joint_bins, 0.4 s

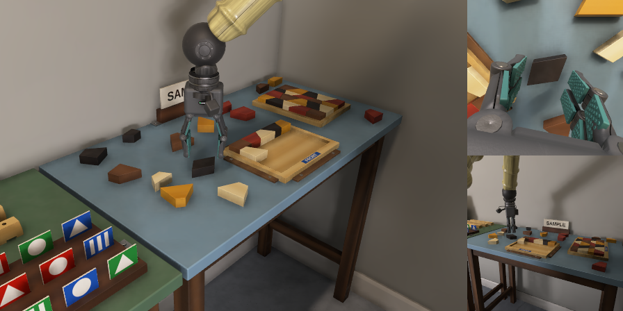R joints 141 15 13 102 -29 -45 -85, 757 -223 64, 0 -1 -100, 95 30 -1, 62. Torso joints 475. Camera 440 600 530, 25 -84 -48, -95 -31 4

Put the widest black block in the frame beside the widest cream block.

126 127 128 127 128 129 128 141 128
